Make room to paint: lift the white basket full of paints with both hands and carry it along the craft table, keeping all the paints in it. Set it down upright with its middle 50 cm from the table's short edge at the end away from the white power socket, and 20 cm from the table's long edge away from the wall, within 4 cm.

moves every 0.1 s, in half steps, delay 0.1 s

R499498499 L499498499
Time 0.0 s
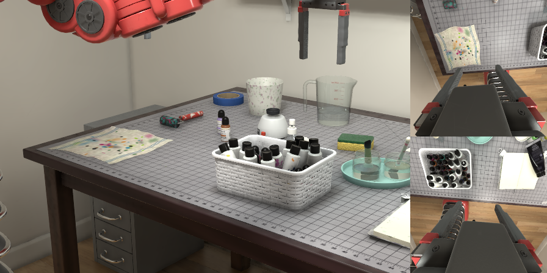C518 R556574599500600500574500432080e523511563 L448578717500600500574500432080e411515685

R500504503 L509504489
R501516510e504518513 L525512474499498499500
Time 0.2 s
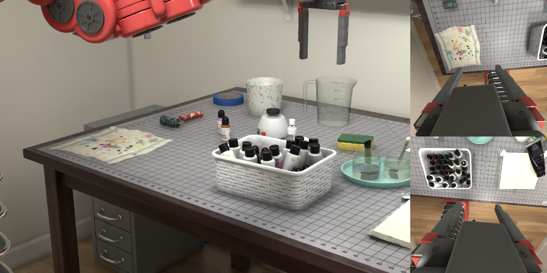C518 R556574599500600500574500432080e523511564 L448578716500600500574500433080e411515685

R502534520503498500500e506528522 L548524454499498496500
R504552529e506538527 L571536436497498494500
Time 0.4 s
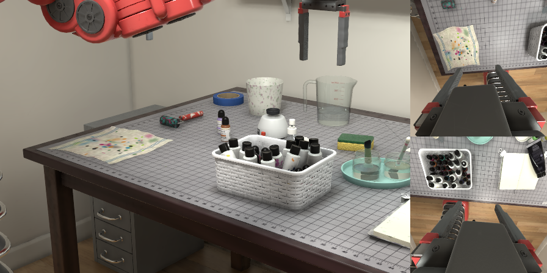C518 R556576601500600500574500433080e523513565 L451580714500600500574499433080e413517683

R505564533504496502500 L588544424496496493500
R505570536504496502500 L597550413495496491500
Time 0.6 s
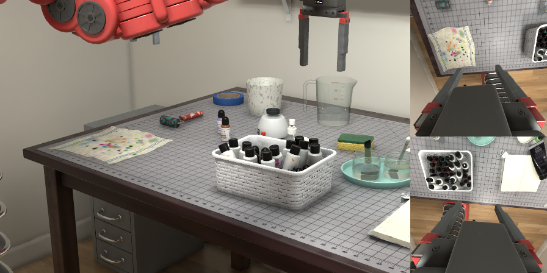C518 R557581603499600501574501433080e524516567 L458583709502600499575498433080e416519681

R506572537506496500500 L600552413496496490500
R505570539504496499460 L601554412496496490460
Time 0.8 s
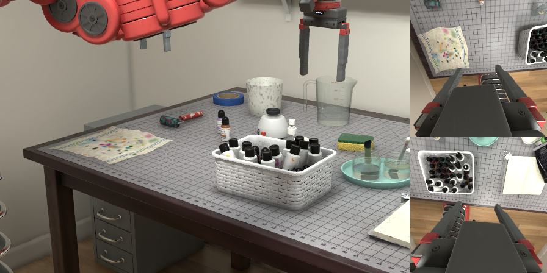C518 R557585605498600502575503434080e524518568 L464586704504600498575496434080e418521679

R505572536504496499460 L600554413496496490460
R505572536504496499460e507552532 L598556412496496490460
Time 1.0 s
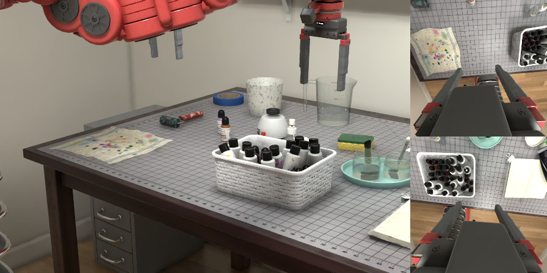C518 R558592609498600503576504435073e525521571 L473592695506600497576493435070e425525675

R505574536506496500460 L600558413496498490460
R507574534506496500468 L598562415496498490471
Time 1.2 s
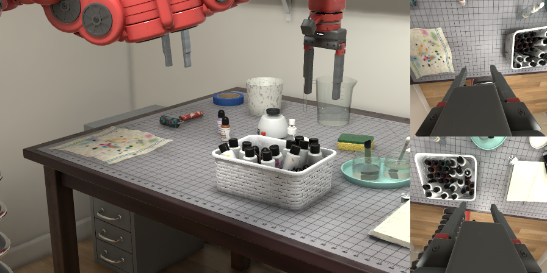C518 R559598612498600504576504436044e525526574 L481596689509600496576491436041e430528671

R504576531506496500500 L597564416496496490500
R503576527 L594568416496496490500
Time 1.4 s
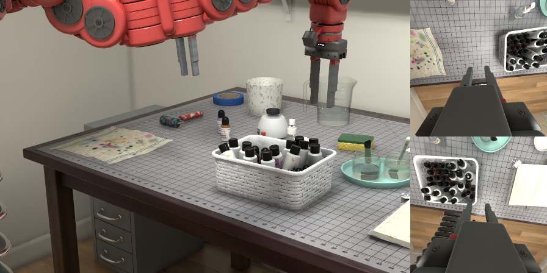C518 R559604615497600506577506437027e526529576 L489601683511599495577488437027e435530668

R501578526504498499500 L592572417496496490500
R500578524504496499500 L591576421496496490500
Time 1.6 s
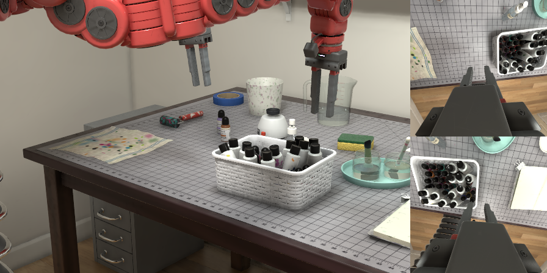C518 R560610617497600506578507437027e526532578 L497607676513599493577486438027e440533664

R502574520506496500500 L580580431496496490500
R501570516 L569582439498496491500
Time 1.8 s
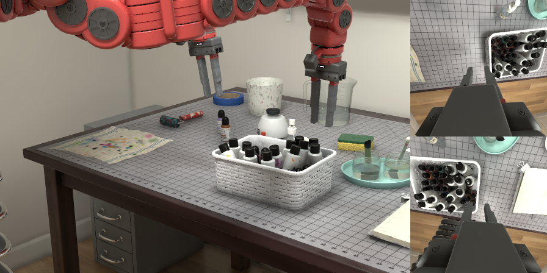C518 R560616619497600508578508438027e527536580 L503613670515599492577483439027e446537661

R498560510503498500500 L552576456498496491500
R497548505 L533570468
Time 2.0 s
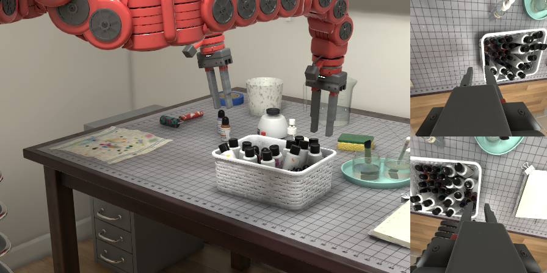C518 R561622620496600509579509439027e527540581 L509620666517598492577481440027e449540658

R497534503501498499500 L517552482500498494500
L506530492
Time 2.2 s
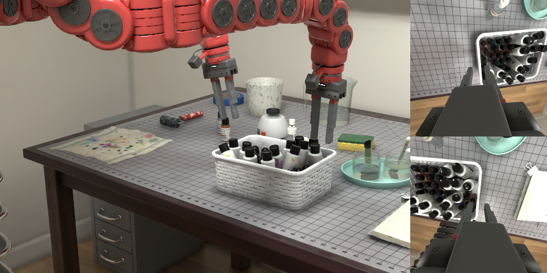C518 R560625620496600509579509439027e527542581 L511625664518598491578480440027e451543657

hold
hold
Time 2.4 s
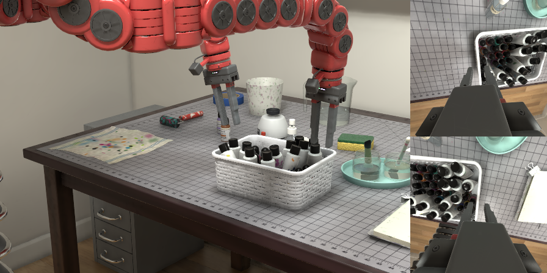C518 R561626620496600509579509439027e528542581 L511626664519598492578480440027e451544657

hold
L497498500
hold
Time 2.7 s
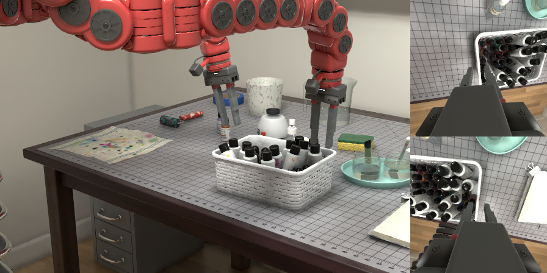C518 R561627620496600509579509439027e527543581 L511627664520598492578480440027e451544657

hold
R494494500 L494494500
hold
R494494500
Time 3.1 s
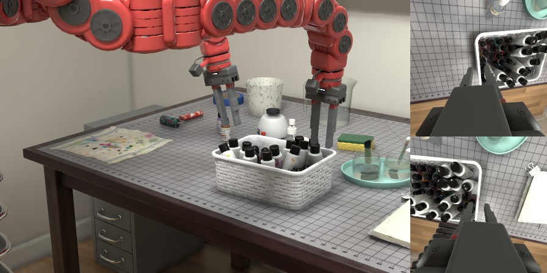C518 R560626620496600509579509439027e527542581 L511626664520598492578480440027e451544657

L496496498
hold
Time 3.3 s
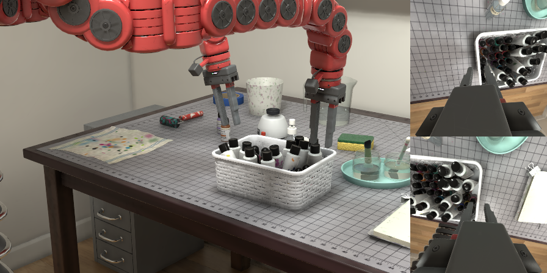C518 R560626620496600509579509440027e527542581 L511626664520598492578480440027e451544657

hold
R494516500 L500518497
R492538500 L502540493
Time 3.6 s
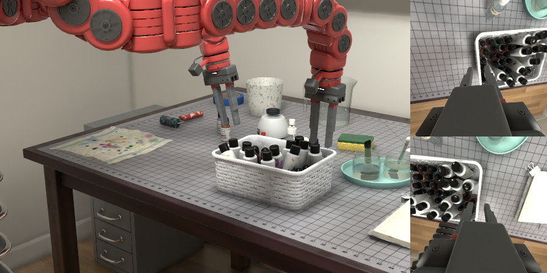C518 R560626620496600509579509439027e527542581 L511626664520598492578480440027e451544657

R489562502 L506564489
R490572504 L509574489
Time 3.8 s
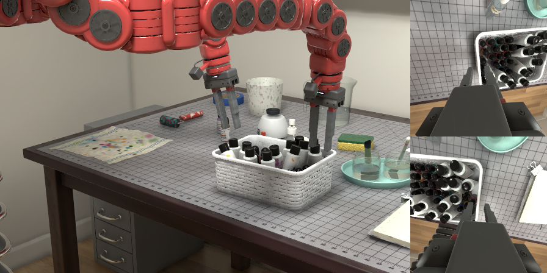C518 R560631620496600509579509439027e527545582 L511631664520598492578479440027e452547656

R491566505501500499500 L509568489
R493552501 L506554492
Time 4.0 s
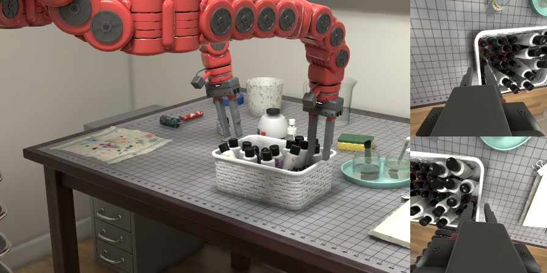C518 R559637621496599509579509439027e527549583 L513637663519598491578479440027e454551655

R493532501 L502532496
L499514496
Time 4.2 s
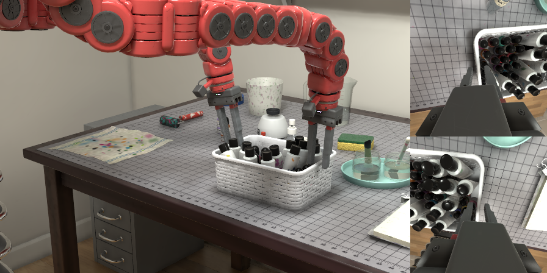C518 R559640621496599510579509439027e527552584 L513641662519598492577479440027e455554654

hold
R497498500500500500473 L496500498500500500473
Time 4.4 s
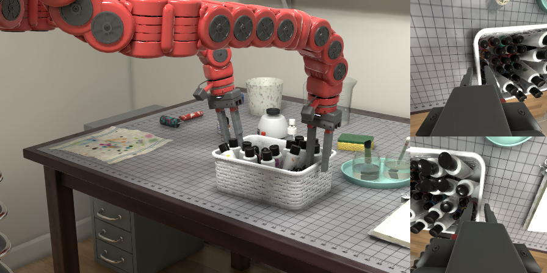C518 R559641621496599510579509439027e527552584 L513641662520598492577479440027e455555654

hold
hold
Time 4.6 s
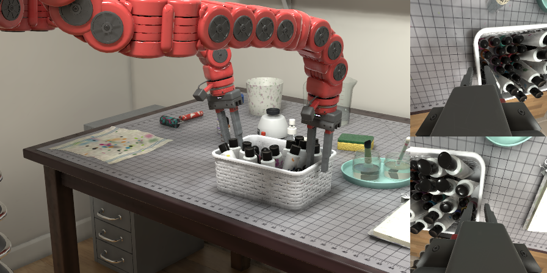C518 R559641621496599510579509439023e527552584 L513641662520598492578480440019e455555654

hold
hold
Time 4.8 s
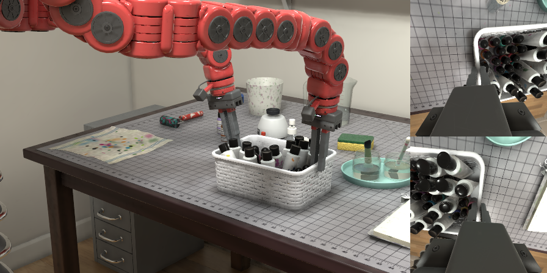C518 R559641621496599509579509439008e527553584 L513642662519598492578480440008e455555654

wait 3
R497486500 L497488500
R497476500 L497476500
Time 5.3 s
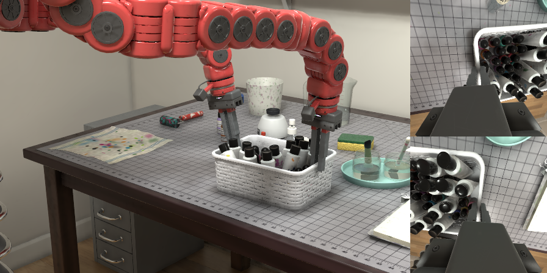C518 R559641621496599509579509439008e527552584 L513642662519598492578480440008e455555654

R497454500 L497454500499500499500
R496430498 L497430500
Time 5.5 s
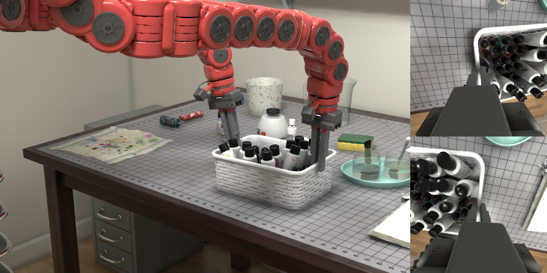C518 R559641621496600509579509439008e527552584 L513641662519598492578480440008e455554654

R495418497 L496416498
R492420497 L495412497
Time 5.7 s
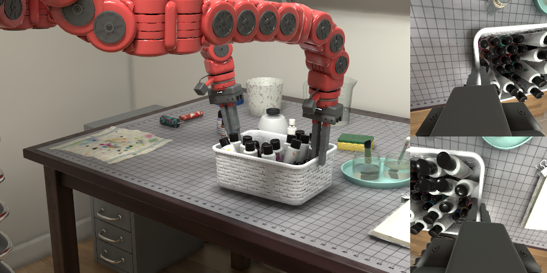C518 R559635621496599509579509439008e527547583 L513635662519598492578480440008e454549655

R495434497 L495434497
R496456498
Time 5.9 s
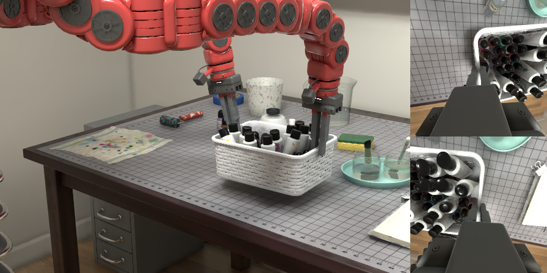C518 R559630621496600509579509439008e527543582 L513629662519598492578480440008e453546655

R496474498
hold
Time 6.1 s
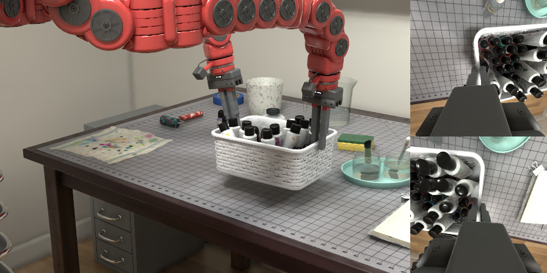C518 R559628621496600509579508439008e527542582 L513628662519598492578480440008e453545655

hold
hold
